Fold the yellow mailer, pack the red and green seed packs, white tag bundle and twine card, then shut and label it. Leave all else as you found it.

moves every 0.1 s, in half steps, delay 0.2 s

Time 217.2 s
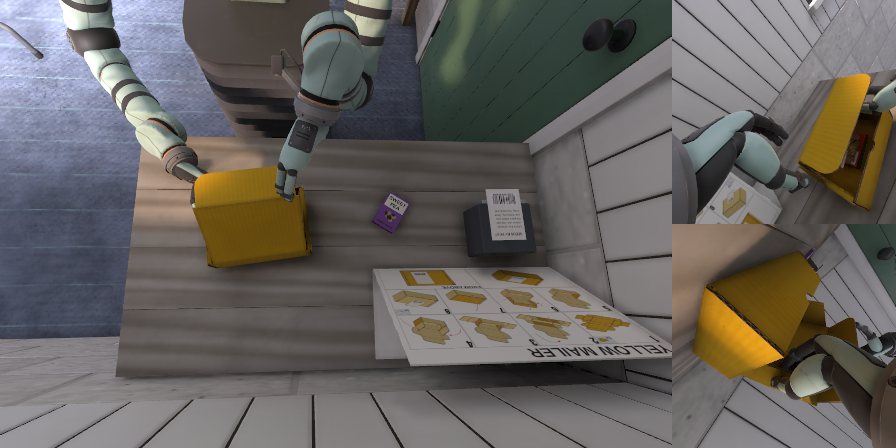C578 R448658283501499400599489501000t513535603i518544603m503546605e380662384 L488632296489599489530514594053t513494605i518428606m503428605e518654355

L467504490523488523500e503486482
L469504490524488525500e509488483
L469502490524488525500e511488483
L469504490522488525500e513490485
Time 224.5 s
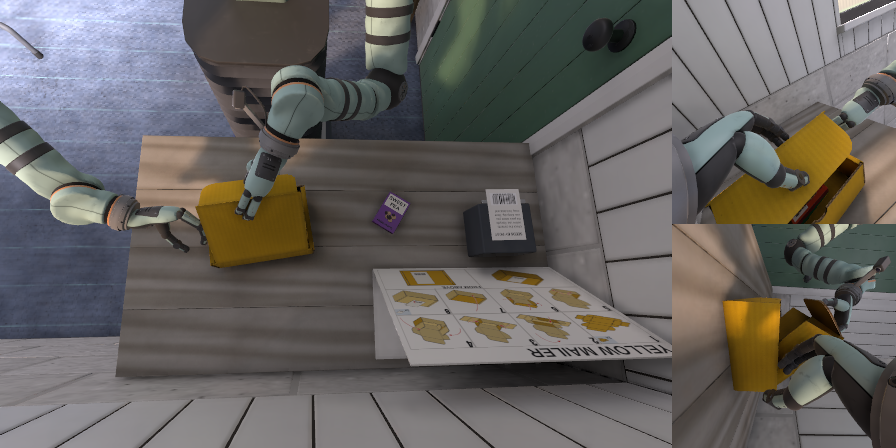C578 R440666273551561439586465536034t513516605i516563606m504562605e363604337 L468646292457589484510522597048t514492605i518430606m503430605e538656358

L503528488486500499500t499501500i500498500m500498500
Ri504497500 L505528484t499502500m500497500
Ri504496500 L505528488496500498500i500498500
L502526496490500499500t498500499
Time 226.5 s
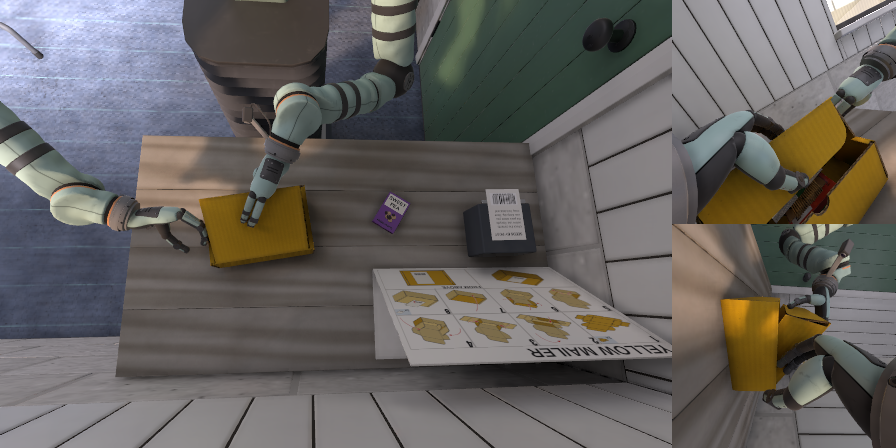C578 R440666273551561439586464536034t513516605i518563606m504562605e363604337 L469658291460585466510541591056t512493604i518426605m504425606e543660369

L500508506522500503500
L498504504528500504500t499499500m499505500
Ri503495499 L496502502532500506500i499501501m499506501
L494504504534500504500t502500500m499508501
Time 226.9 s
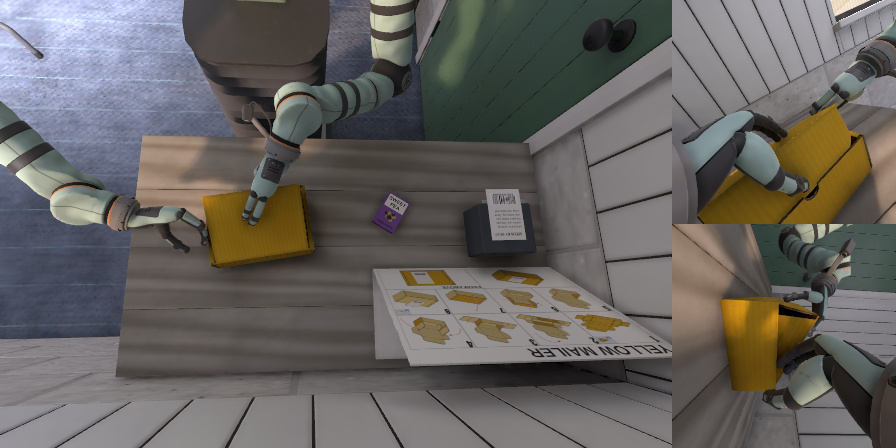C578 R440666273551561439586464536034t513516605i518562606m504562605e363604337 L469659293457588479509528596060t510495604i518425604m504420604e541660367

R490500503 L494508504534500504500t503501500i500501501m500510501
R470482502 L496510504532500506500e489490477
R468470502i500498500 L498510502530500504500m500507500e493488478
R484480503i498503501 L502508500526500504500
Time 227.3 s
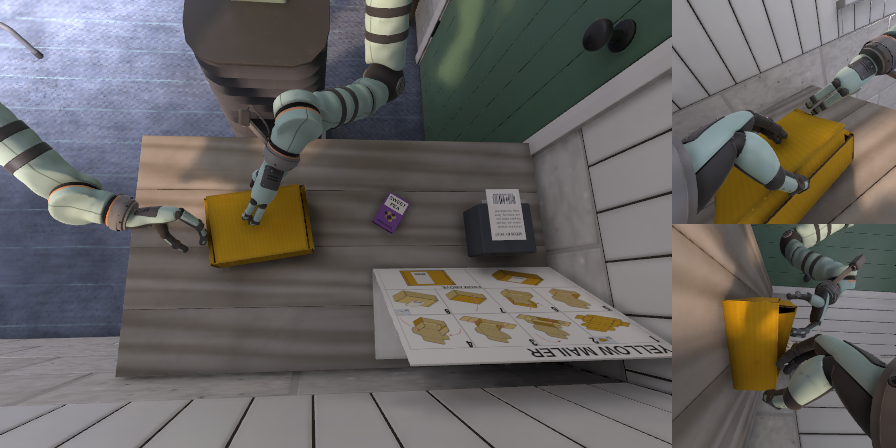C578 R436664273550562439587465536032t513516605i521558605m504562605e361602338 L467662294453588503508501600057t512496604i518426606m504427605e537659363

Ri497504501 L502506502518500503500
R502496502 Lm499501500
Lm499500500
Lm499499500
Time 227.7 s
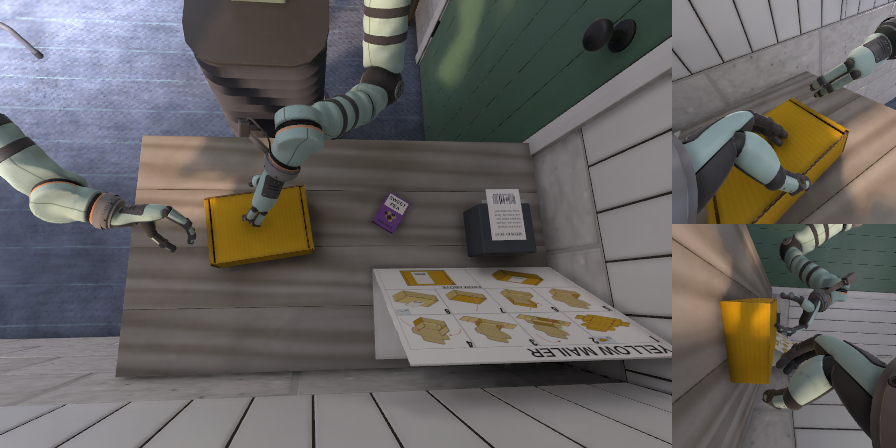C578 R435663273550562439587466536033t513516605i518562606m504562605e360600339 L467663294452587513508490599056t513496604i518426606m504430605e536657360

Lm499498501
Lm499497501
Lm499496501
L504492502t500496500i500502500m500503500
L512458501500502498500t500490500i500508500m500509500
L522430501496504494500t500487500i500511500m500512500
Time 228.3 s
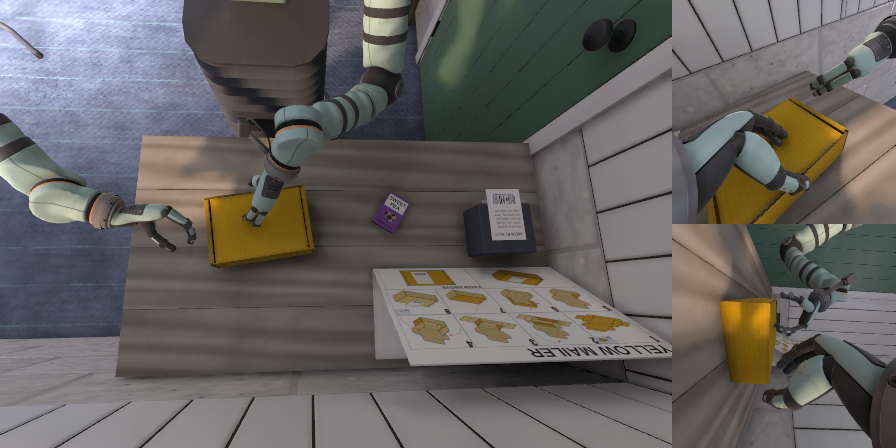C578 R435663273550562439587466536034t513516605i518562606m504562605e360600339 L467662295452587513508490599056t513496604i518426606m503428606e536657360

L534446502491510485500t500488500i500511500m500505500
L540472506487516477500t500496500i500505500m500505500
L544486505484520473500t500497500i500506500
L546494505484520471500t499500500i500502500m500501500
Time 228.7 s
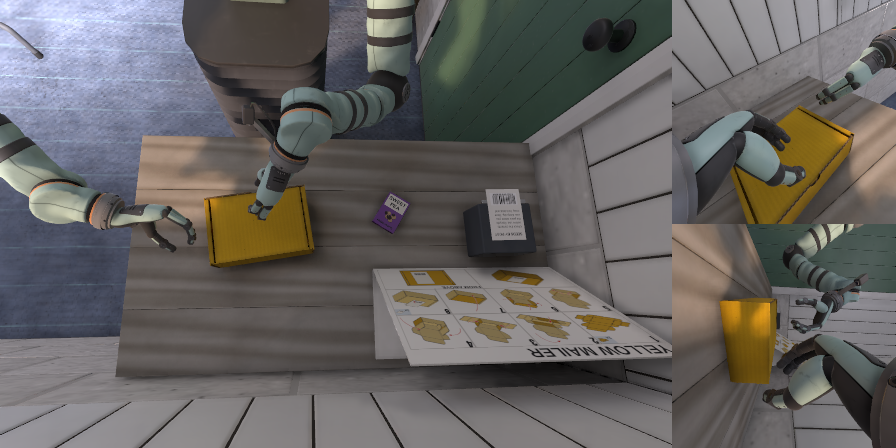C578 R435663273550562439587466536034t513516605i518562606m504562605e360600339 L474652295463592510515495599033t513483604i518437606m503438605e540653355

L544496505484520473500t500492499i500508499m500503499
R502494502502500502500t500504500i500495500m500498501 L544496505484518473500t500498500i500502500m500501500
R500482500510502507500t500506500m500496501 L544496503484518473500t501493499i500506499m500503499
R498472500519504513500m500495500 L544496505484520473500t500501500i500498500m500499500
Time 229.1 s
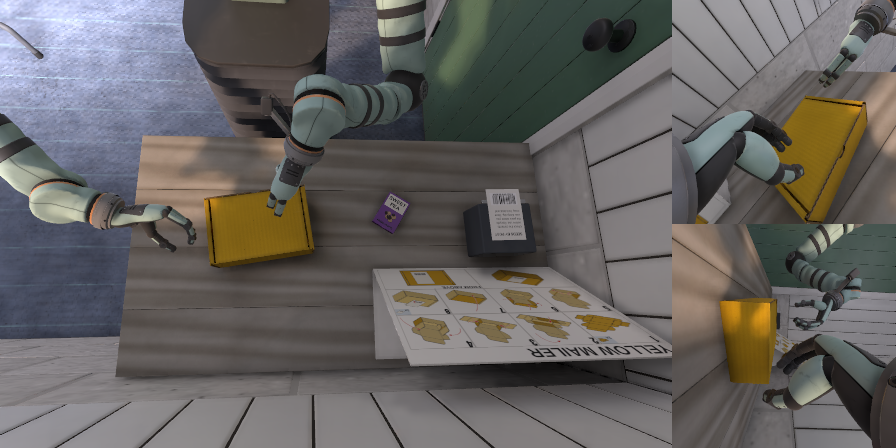C578 R435662273550563440587466536033t513516605i518561606m504562605e360599338 L485651295485599502529503596024t513479604i518443605m503441605e549650354

R502466502521504517500t500504499i500496499m500498499 L545496507484520471500m500499500
R506466502521504517500t501513496i500491497m500495498 L544496505484518471500
R512468503521504517500t500501500i500500499m500499500 L546498505484518473500
R518472507523506517500t500498501i500502501 L546498505484518473500
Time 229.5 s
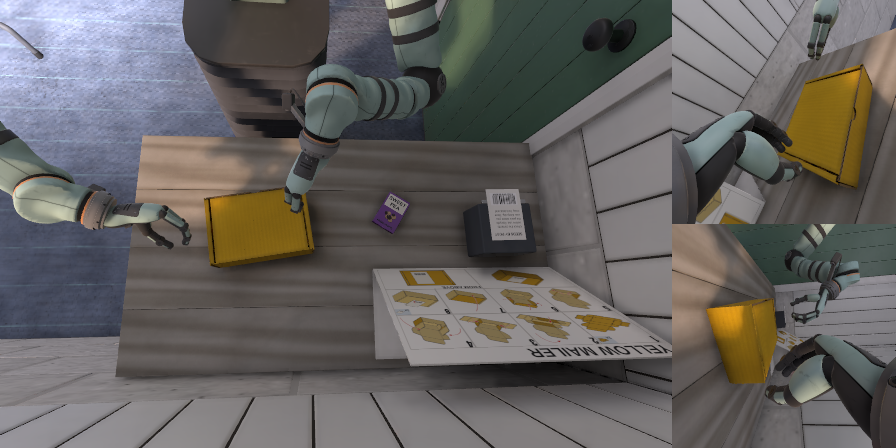C578 R435657273540576449591471528019t513524604i518554605m504557605e363587336 L496651295506599490544507589025t513479604i518442605m503441605e557647355

R523478509523506517500 L544496505484518473500
R527482508521504517500i500502501 L545498507484518473500
R529482508521504517500 L545498507484518473500
R529482510521504517500 L544498505484520471500
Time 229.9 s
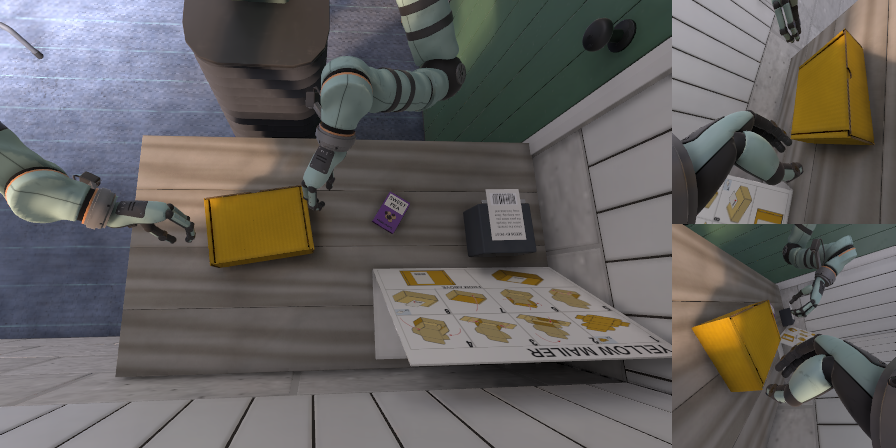C578 R439652274528588461596479520021t513523605i518556606m504557605e371574332 L507651296524594475558507581026t513480604i518441605m503441605e566644359

R527482510521504517500 L546500505484520471500
R527482508521506517500 L547498507484518473500
R527482508521506517500e563468488 L545498507484518473500
R527482508521504517500e561478488 L544500505484518473500
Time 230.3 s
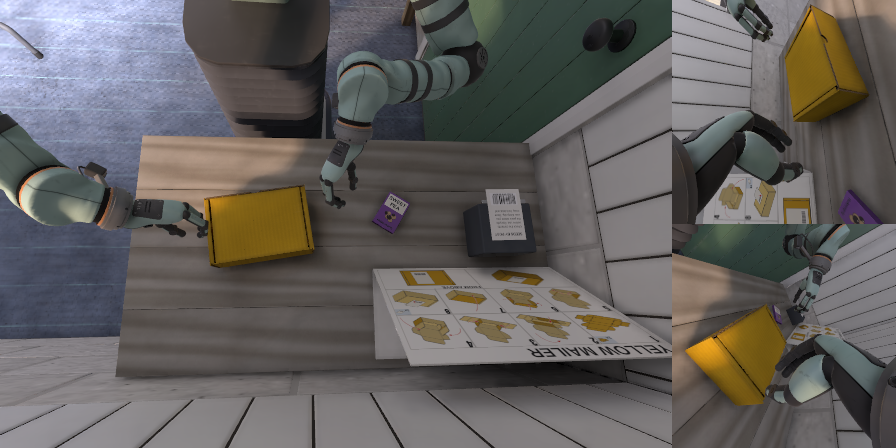C578 R445649277515596476598488514022t513522605i518556605m504557605e384564329 L517651296539583459570502571026t513480604i518441605m503441605e576639365

R527484508523504517500e558486490 L544500505482518473500
R523484509519506517500e548490493 L546498505482518471500
R512490505511504509500e530498494 L546500505484518471500
Re510502497 L545498507484520473500
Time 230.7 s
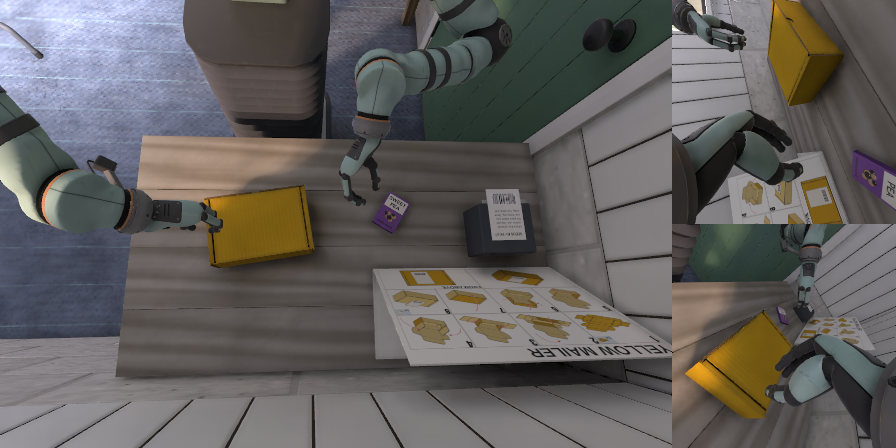C578 R450647279502600492600499509022t513522605i518556605m504557605e396559327 L528651296548567443580494560026t513480604i518441605m503441605e586633373

L545500507484520473500
L544500505484518473500
L546498505484518473500
L548500505482518471500
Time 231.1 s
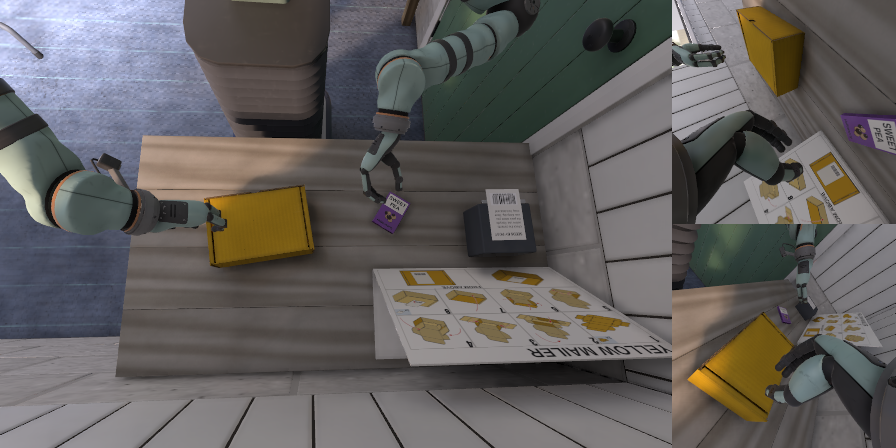C578 R451646278501600493600500508022t513522605i518556605m504557605e397559327 L539651297550549429586483549026t513480604i518441605m503441605e595623383

L546500505482518471500
L547500507484518473500
L546500505484518473500
L546500505482518473500
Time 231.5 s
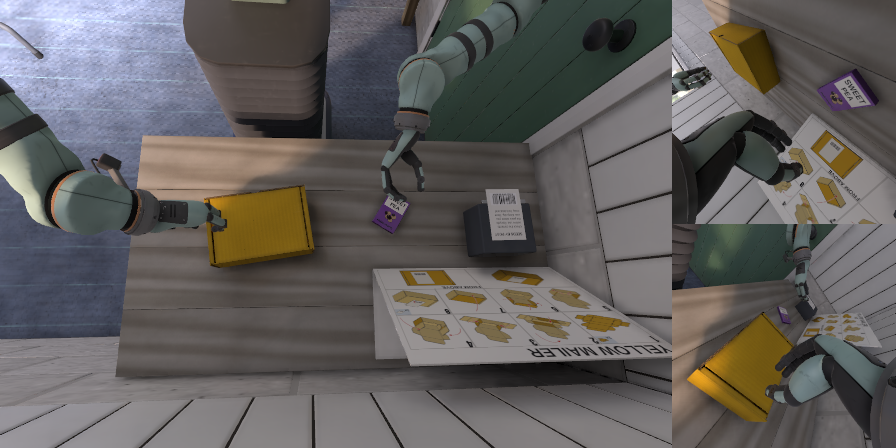C578 R451646278501600493600500508022t513522605i518556605m504557605e397559327 L550651297547528416587470539026t513480604i518441605m503441605e600613392

L548498505482518471500
L549500509486518471500
L548504523494514470500
L548508535502512470500
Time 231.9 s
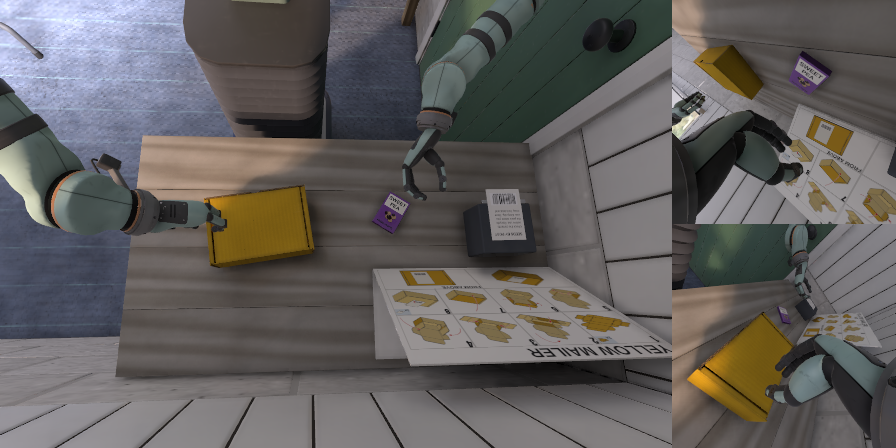C578 R451646278501600493600500508022t513522605i518556605m504557605e397559327 L562651299537507407583453530026t513480604i518441605m503441605e602607400

L549510541506510470500
L549510543506510470500
L549508541506510468500
L549508541506510468500
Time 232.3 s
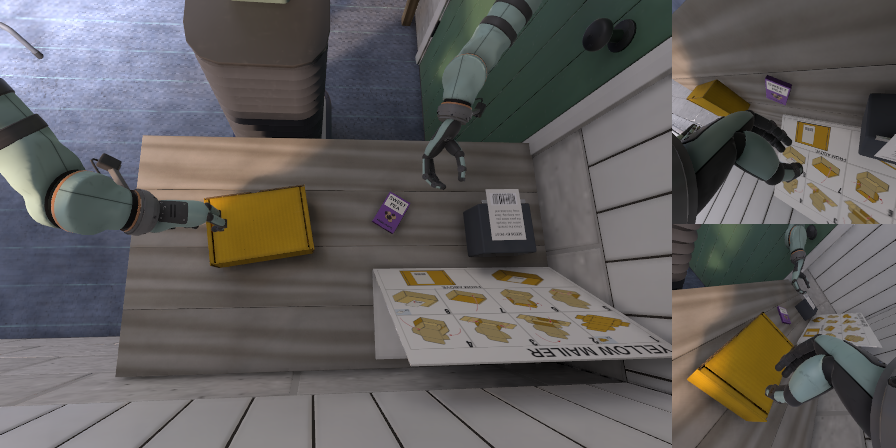C578 R451646278501600493600500508022t513522605i518556605m504557605e397559327 L571653306530503405574436521026t513480604i518441605m503441605e603596408

R498498502 L549510541506510470500
L549508541506510470500
L549508541506510470500
L549508543506510470500
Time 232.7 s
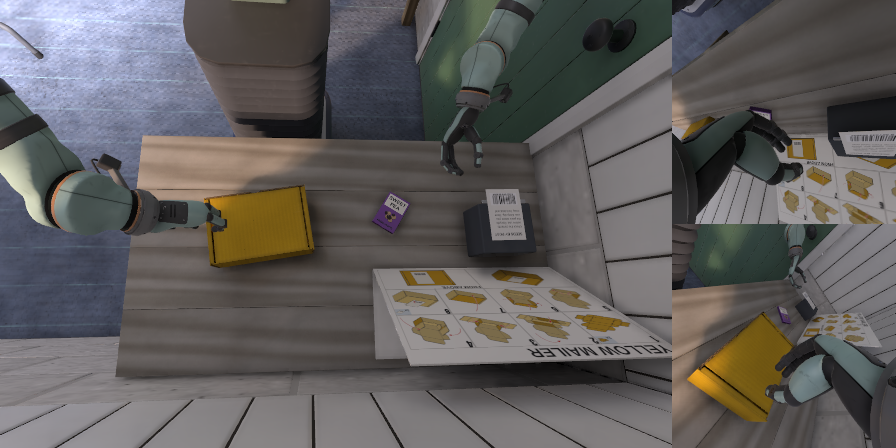C578 R451646278501600493600500508022t513522605i518556605m504557605e397559327 L582656315522502403557419512026t513480604i518441605m503441605e602589414

L549508543506510468500
L549508541506510468500
L550510537506510470500
L548512527506510470500
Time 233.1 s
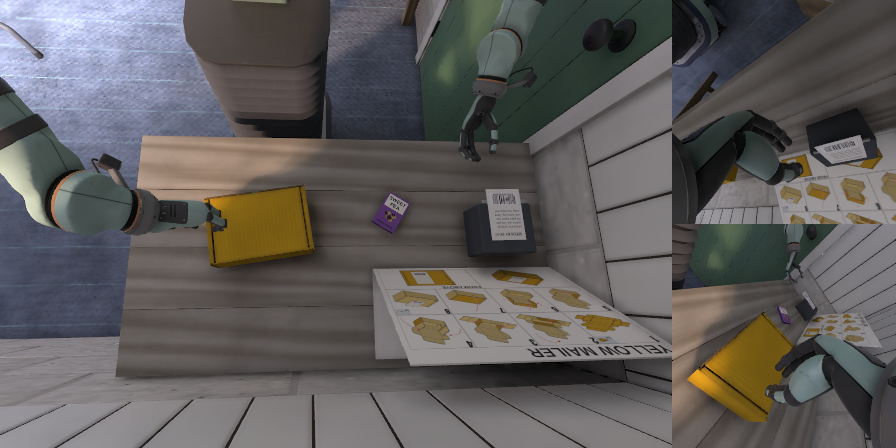C578 R451646279501600493600500508022t513522605i518556605m504557605e397559327 L593659324514503401537407503026t513480604i518441605m503441605e600586422

L540514500506510470500
L530516472506510470500
L515514455506510472500
L505508454505508476500
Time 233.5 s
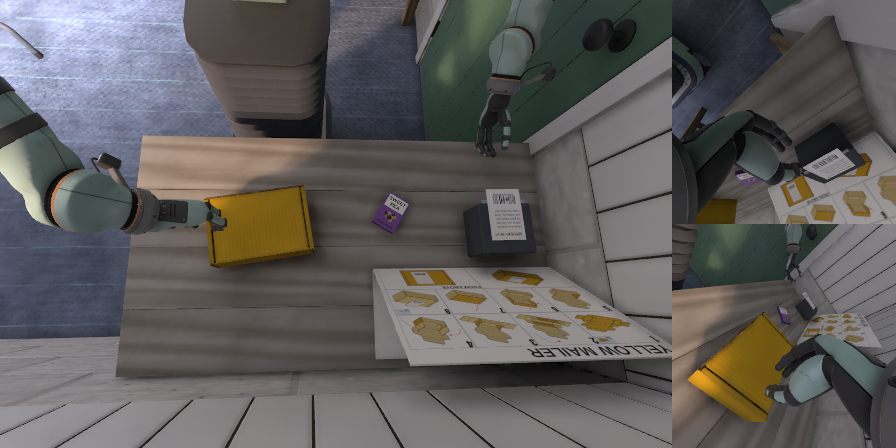C578 R451646279501600493600500508022t513522605i518556605m504557605e397559327 L602663324506505400514401496026t513480604i518441605m503441605e601584417

L502500470503504484500
L501494490504502492500
L500494502502500496500
L498494504
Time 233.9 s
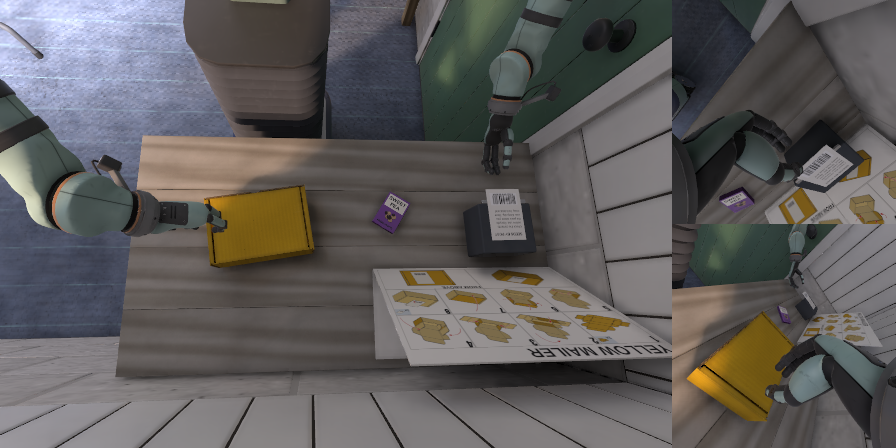C578 R451646278501600493600500508022t513522605i518556605m504557605e397559327 L603665317502507400501400493026t513480604i518441605m503441605e601579402

hold
hold
hold
hold
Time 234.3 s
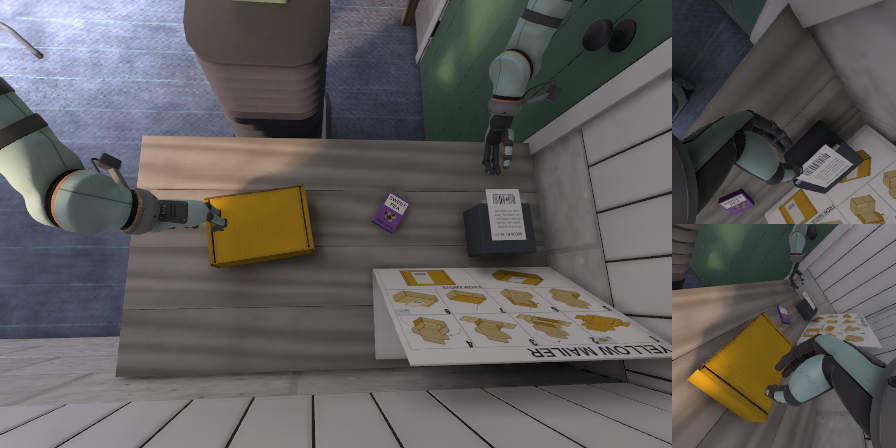C578 R451646278501600493600500508022t513522605i518556605m504557605e397559327 L603665317503507400500400493026t513480604i518441605m503441605e601579401

R496498504 L496492504
L494492504
R496498502
hold
